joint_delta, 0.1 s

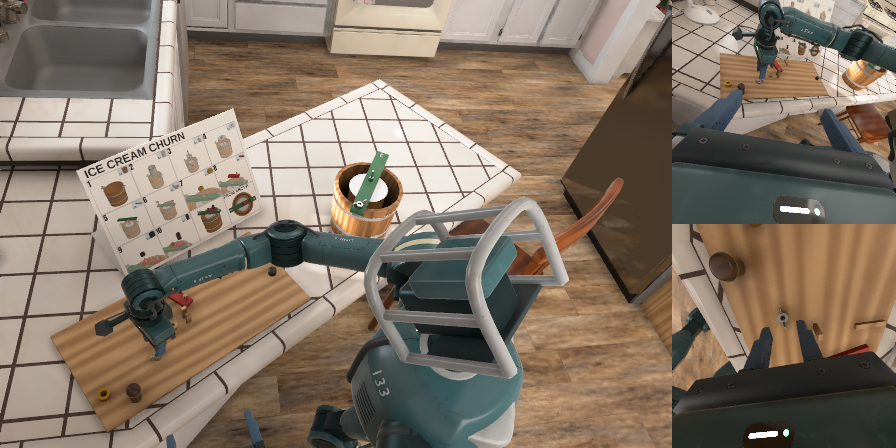R joints 74 8 -73 57 -111 93 -12, 574 -53 72, 0 0 -100, 84 -54 0, 35. L joints 20 44 13 141 -88 83 1, 357 166 298, 44 -77 -45, -84 -53 10, 110. Torso joints 392. Base. Camera 227 438 1150, 3 -66 -75, -97 -21 15

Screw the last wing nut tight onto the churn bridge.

R496499498497498495494500 B500500500
